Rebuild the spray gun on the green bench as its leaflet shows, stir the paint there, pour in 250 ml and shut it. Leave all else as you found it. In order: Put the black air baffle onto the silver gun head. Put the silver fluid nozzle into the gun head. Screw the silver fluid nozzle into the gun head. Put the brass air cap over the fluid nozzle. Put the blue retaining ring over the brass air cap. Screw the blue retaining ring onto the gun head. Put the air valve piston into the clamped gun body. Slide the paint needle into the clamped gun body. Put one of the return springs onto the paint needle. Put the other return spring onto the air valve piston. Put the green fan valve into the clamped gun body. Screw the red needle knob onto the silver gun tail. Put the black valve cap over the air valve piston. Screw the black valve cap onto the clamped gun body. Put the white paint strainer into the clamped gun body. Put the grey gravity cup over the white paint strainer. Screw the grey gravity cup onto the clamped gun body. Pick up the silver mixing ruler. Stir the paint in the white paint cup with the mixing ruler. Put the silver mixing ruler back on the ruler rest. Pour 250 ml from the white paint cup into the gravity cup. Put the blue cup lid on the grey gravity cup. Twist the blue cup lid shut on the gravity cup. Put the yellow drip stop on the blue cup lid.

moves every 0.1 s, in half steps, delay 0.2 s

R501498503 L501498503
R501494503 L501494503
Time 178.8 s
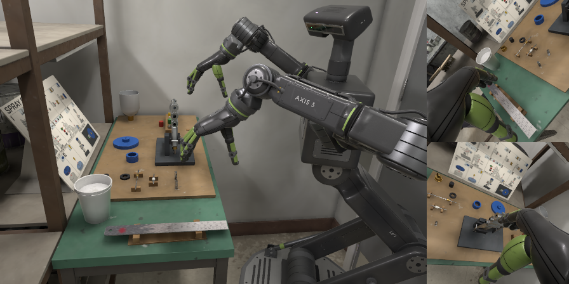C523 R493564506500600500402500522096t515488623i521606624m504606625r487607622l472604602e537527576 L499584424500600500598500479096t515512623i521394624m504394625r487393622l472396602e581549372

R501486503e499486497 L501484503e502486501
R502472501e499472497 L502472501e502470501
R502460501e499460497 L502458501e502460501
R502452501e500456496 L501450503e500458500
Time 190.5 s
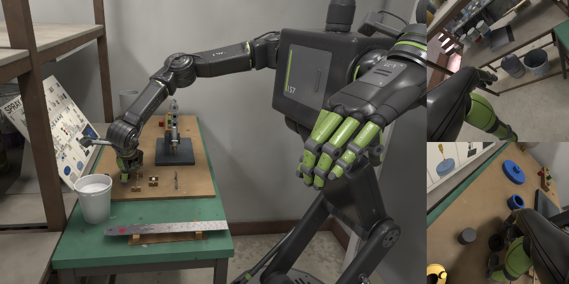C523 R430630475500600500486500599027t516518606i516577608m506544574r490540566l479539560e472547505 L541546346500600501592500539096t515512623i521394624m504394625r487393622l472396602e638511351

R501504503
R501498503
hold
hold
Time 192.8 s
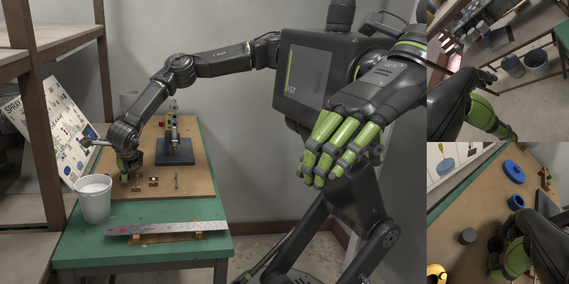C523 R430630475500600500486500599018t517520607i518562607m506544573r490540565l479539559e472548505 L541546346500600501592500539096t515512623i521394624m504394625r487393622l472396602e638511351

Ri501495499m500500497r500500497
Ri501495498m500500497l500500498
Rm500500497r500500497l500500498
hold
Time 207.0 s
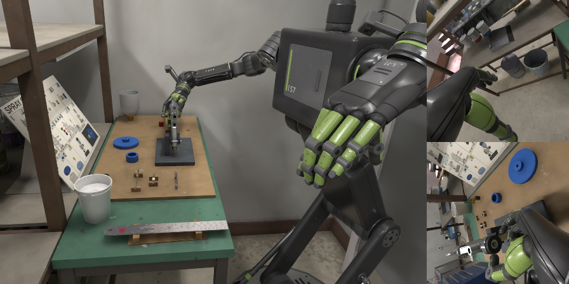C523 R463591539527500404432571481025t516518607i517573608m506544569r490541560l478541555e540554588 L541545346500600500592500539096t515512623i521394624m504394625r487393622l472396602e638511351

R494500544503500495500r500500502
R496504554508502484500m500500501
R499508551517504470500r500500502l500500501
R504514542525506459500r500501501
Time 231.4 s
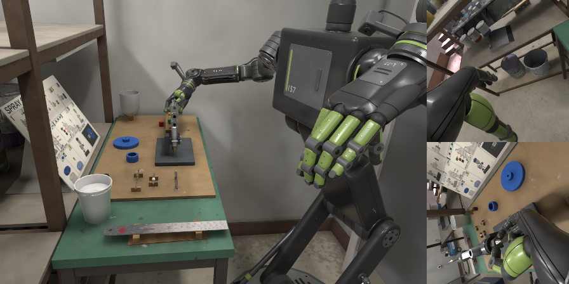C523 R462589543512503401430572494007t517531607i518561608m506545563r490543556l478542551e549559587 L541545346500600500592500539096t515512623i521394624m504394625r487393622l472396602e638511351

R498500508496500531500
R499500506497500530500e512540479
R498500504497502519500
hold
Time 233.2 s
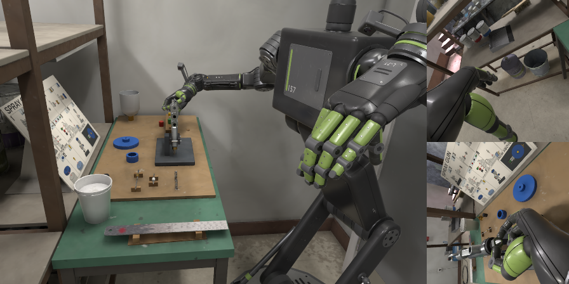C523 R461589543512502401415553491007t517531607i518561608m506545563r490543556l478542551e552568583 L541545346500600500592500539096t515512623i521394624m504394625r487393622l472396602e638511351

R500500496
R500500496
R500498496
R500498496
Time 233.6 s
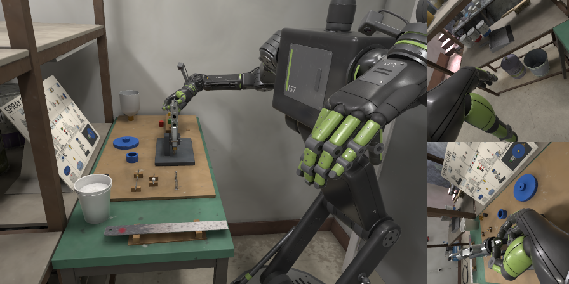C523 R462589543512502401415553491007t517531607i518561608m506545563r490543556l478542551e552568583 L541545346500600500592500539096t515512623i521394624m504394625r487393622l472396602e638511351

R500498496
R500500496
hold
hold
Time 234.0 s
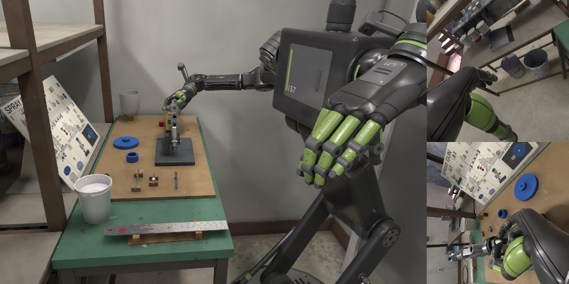C523 R462589542512502401415553491007t517531607i518561608m506545563r490543556l478542551e552568583 L541545346500600500592500539096t515512623i521394624m504394625r487393622l472396602e638511351

R500498496
hold
R499498497
hold
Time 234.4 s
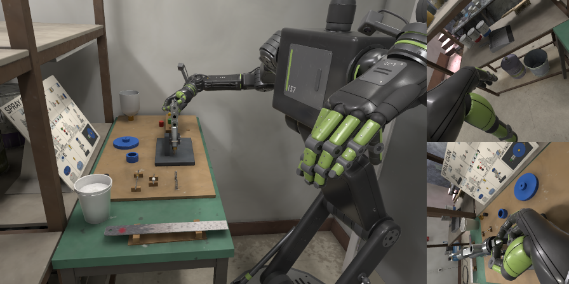C523 R462589542512502401415553491007t517531607i518561608m506545563r490543556l478542551e552568583 L541545346500600500592500539096t515512623i521394624m504394625r487393622l472396602e638511351

hold
Rt501502499i501493496
R499498497501500494500
R499498497503500479500
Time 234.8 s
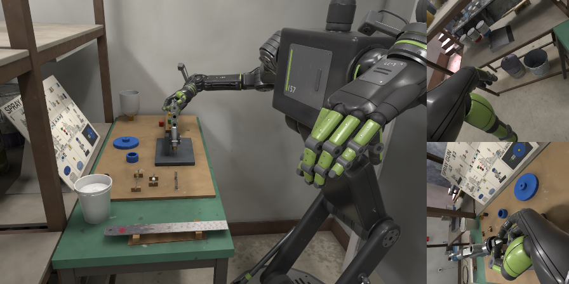C523 R462589542512502401415553491007t517531607i518561608m506545563r490543556l478542551e552568583 L541545346500600500592500539096t515512623i521394624m504394625r487393622l472396602e638511351

R499498497503500470500
R500498496504500469500
R499500497503500475500
R498500499
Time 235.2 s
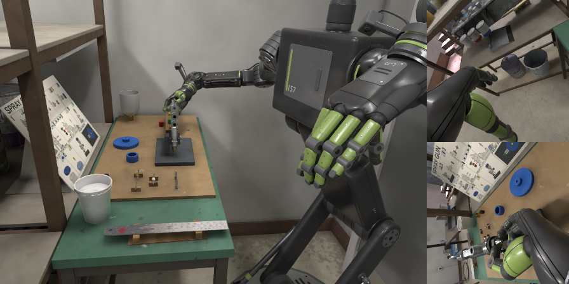C523 R462589542512502401421561492007t518531607i518561608m506545563r490543556l478542551e551564585 L541545346500600500592500539096t515512623i521394624m504394625r487393622l472396602e638511351

R500498500502500496500
R499498502
hold
R498498504
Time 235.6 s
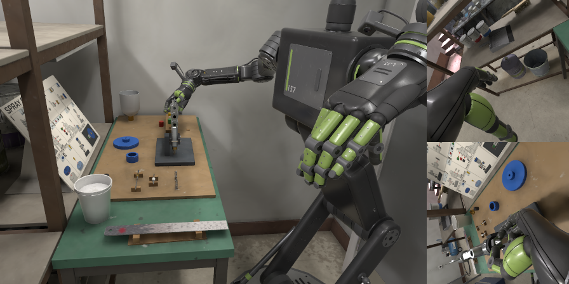C523 R462589542512502401430571493007t518531607i518561608m506545563r490543556l478542551e549560587 L541545346500600500592500539096t515512623i521394624m504394625r487393622l472396602e638511351

hold
R499498502
R499500502
hold
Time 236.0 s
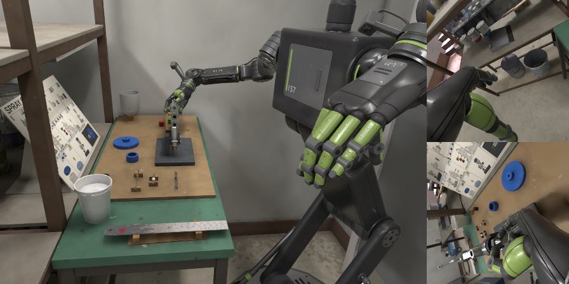C523 R462589542512502401430571493007t518531607i518561608m506545563r490543556l478542551e549559587 L541545346500600500592500539096t515512623i521394624m504394625r487393622l472396602e638511351

hold
hold
R499498502498500513500
R497498505496500527500
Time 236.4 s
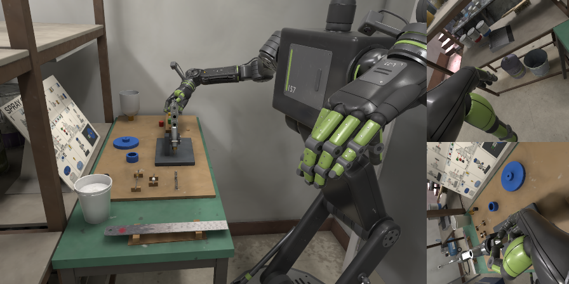C523 R462589543512502401430571493007t518531607i518561608m506545563r490543556l478542551e549560587 L541545346500600500592500539096t515512623i521394624m504394625r487393622l472396602e638511351

R498500508495500533500
R499500506496500531500
R498498504497500519500
hold
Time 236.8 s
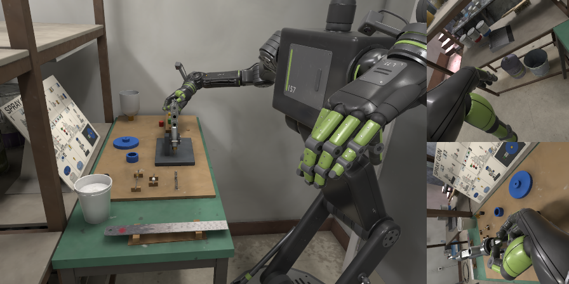C523 R461589544512502401418557491007t518531607i518561608m506545563r490543556l478542551e551564585 L541545346500600500592500539096t515512623i521394624m504394625r487393622l472396602e638511351

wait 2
R501500498
R503502499t498503499
R503502499
R502500496
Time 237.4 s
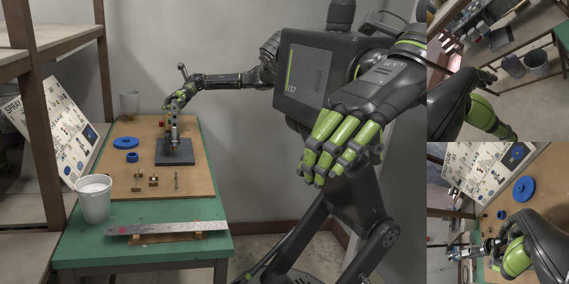C523 R461589544512502401415552491007t518531607i518561608m506545563r490543556l478542551e551567583 L541545346500600500592500539096t515512623i521394624m504394625r487393622l472396602e638511351

hold
R500500496e502508496
R500500496
R500498496
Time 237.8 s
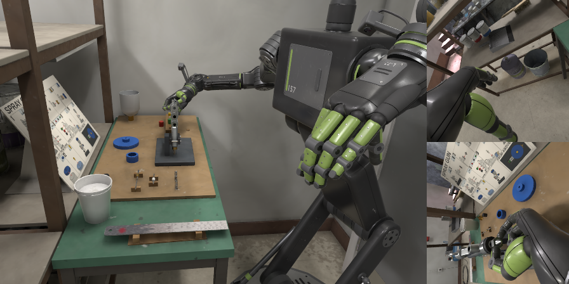C523 R462589544512502401415552491007t517531607i518561608m506545563r490543556l478542551e552567583 L541545346500600500592500539096t515512623i521394624m504394625r487393622l472396602e638511351

R500498496
R500498496
R500498496
R500498496
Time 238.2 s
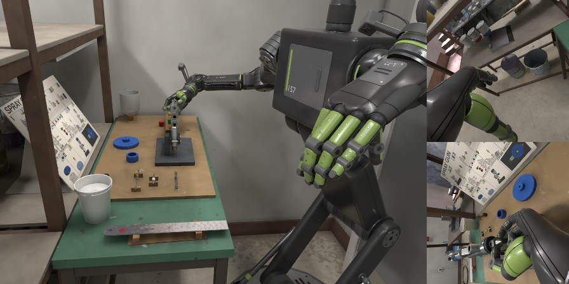C523 R462589544512502401415553491007t517531607i518561608m506545563r490543556l478542551e552568583 L541545346500600500592500539096t515512623i521394624m504394625r487393622l472396602e638511351

R500500496
R500500496
R500500496t500503498i501494497
R500498496
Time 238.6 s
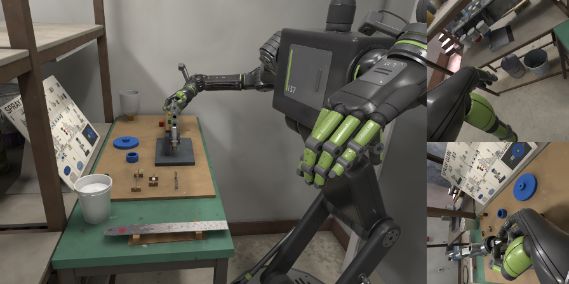C523 R462589543512502401415552491007t517531607i518561608m506545563r490543556l478542551e552568583 L541545346500600500592500539096t515512623i521394624m504394625r487393622l472396602e638511351

R500498496
hold
R499500497
R499500497
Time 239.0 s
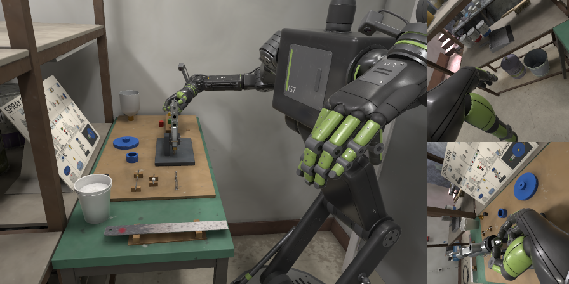C523 R462589542512502401415552491007t517531607i518561608m506545563r490543556l478542551e553568583 L541545346500600500592500539096t515512623i521394624m504394625r487393622l472396602e638511351

hold
R499498497
hold
hold
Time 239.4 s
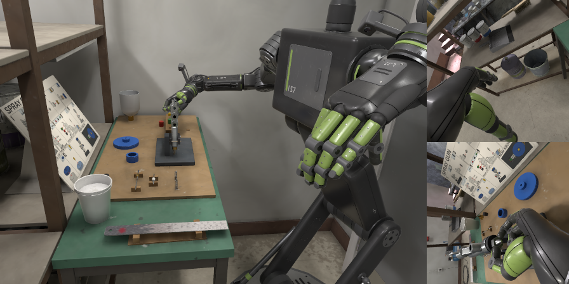C523 R462589542512502401415553491007t517531607i518561608m506545563r490543556l478542551e553568583 L541545346500600500592500539096t515512623i521394624m504394625r487393622l472396602e638511351

hold
R499498497502500492500
R499498497503500479500
R499498497503500470500
R499498497504500469500
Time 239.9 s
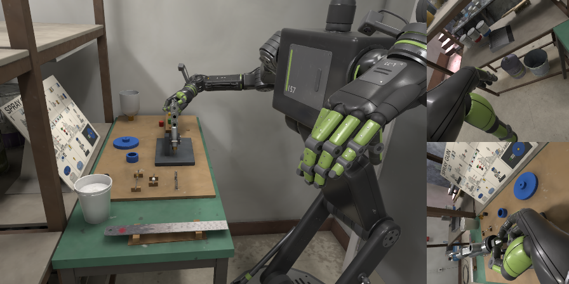C523 R462589542512502401417554491007t517531607i518561608m506545563r490543556l478542551e553568583 L541545346500600500592500539096t515512623i521394624m504394625r487393622l472396602e638511351

R499498497503500475500
R500498500
R499498502
R499498502
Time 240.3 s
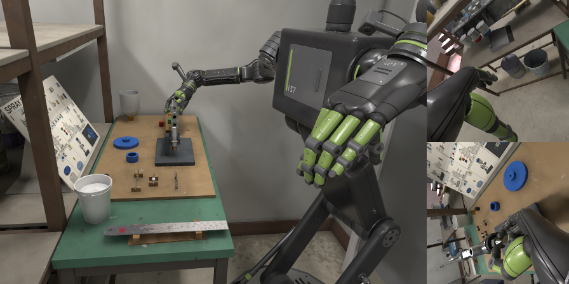C523 R462589542512502401429571493007t517531607i518561608m506545563r490543556l478542551e550560587 L541545346500600500592500539096t515512623i521394624m504394625r487393622l472396602e638511351

R499498502
R498498504
hold
R499498502
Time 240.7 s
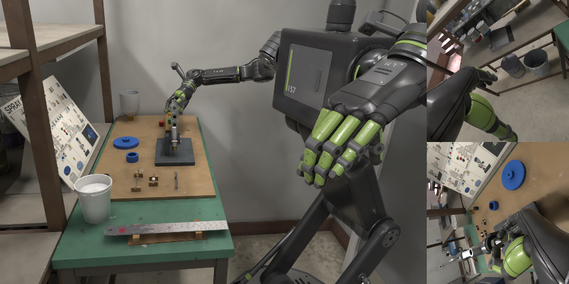C523 R462589542512502401430571493007t517531607i518561608m506545563r490543556l478542551e549560587 L541545346500600500592500539096t515512623i521394624m504394625r487393622l472396602e638511351

hold
hold
R498500499
hold
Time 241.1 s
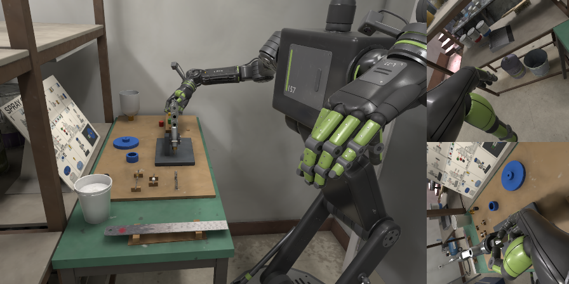C523 R462589543512502401430571493007t517531607i518561608m506545563r490543556l478542551e549560587 L541545346500600500592500539096t515512623i521394624m504394625r487393622l472396602e638511351

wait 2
R499498502498500513500
R499498506498500526500
R498500508496500531500
R496500507497500530500
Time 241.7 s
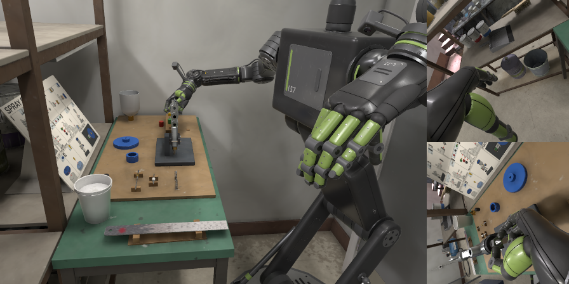C523 R462589543512502401426567492007t517531607i518561608m506545563r490543556l478542551e550561586 L541545346500600500592500539096t515512623i521394624m504394625r487393622l472396602e638511351

R498500504497500519500
hold
hold
hold
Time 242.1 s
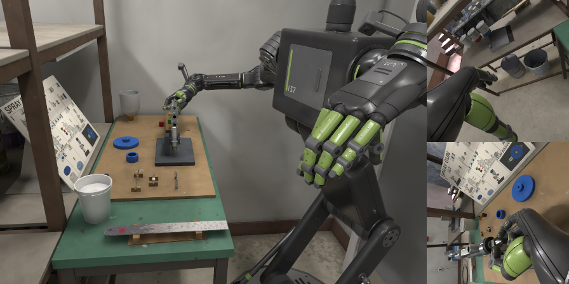C523 R462589545512502401415553491007t517531607i518561608m506545563r490543556l478542551e552567583 L541545346500600500592500539096t515512623i521394624m504394625r487393622l472396602e638511351

R498500499500502500500
R496500498
R497498496
R498498495
hold
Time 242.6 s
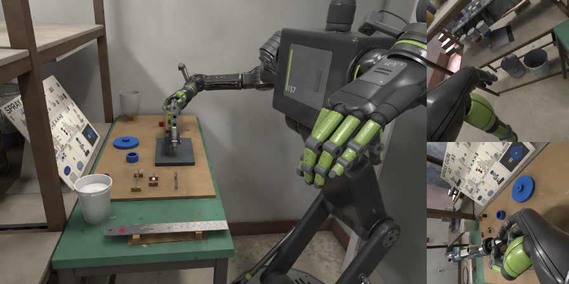C523 R461589544511501401415552492007t517531607i518561608m506545563r490543556l478542551e552567583 L541545346500600500592500539096t515512623i521394624m504394625r487393622l472396602e638511351

R500500496
R500498496
R500498496t501503498
R500498496
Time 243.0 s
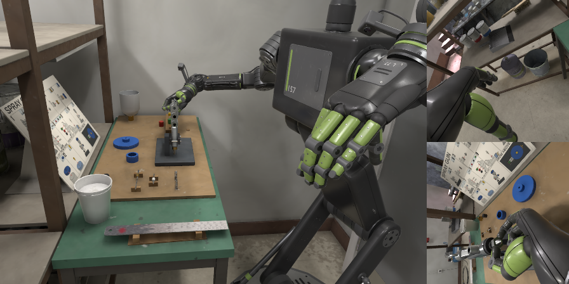C523 R461589544511501401415553492007t517531607i518561608m506545563r490543556l478542551e552567583 L541545346500600500592500539096t515512623i521394624m504394625r487393622l472396602e638511351

R500500496
R500500496
R500498496
R500498496
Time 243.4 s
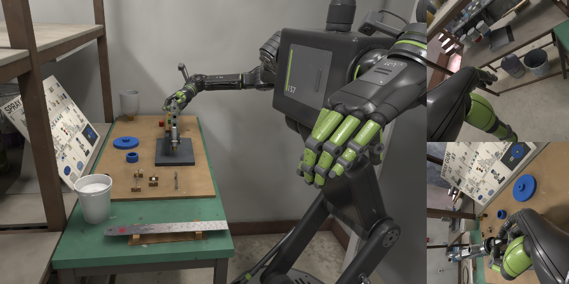C523 R462589543511502401415553492007t518531607i518561608m506545563r490543556l478542551e552567583 L541545346500600500592500539096t515512623i521394624m504394625r487393622l472396602e638511351

R500500496
R500500496e503508495
R500498496
hold
